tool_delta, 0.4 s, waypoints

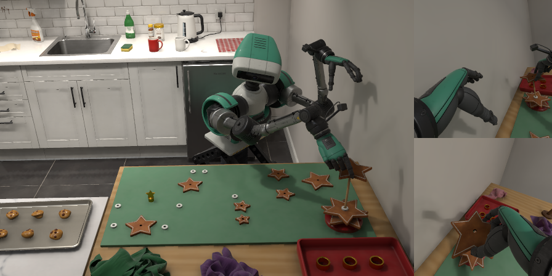R 445 849 1289, 46 88 6, 13 0 -99, 50, tips 16 1 124, 15 87 125, 6 45 63, -10 43 55, -22 42 51. L 516 702 1675, 9 77 -63, -64 53 56, 96, tips 15 12 123, 21 -106 124, 4 -106 125, -12 -107 122, -28 -104 102. Base. Camera 1093, -1 49 87, 100 3 0

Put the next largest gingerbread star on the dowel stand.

R496501509500500500485t501520500i501481499m500500500r500500500l500500500 L501500500t500500500 B500500500
